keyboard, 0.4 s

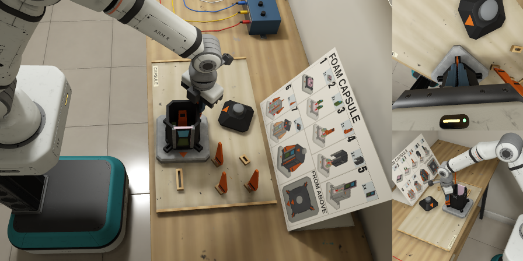R 45 800 521, -1 100 -1, 74 0 -67, 3. Base. Camera 911, 4 87 48, 100 -4 0

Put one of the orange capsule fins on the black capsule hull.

> z15
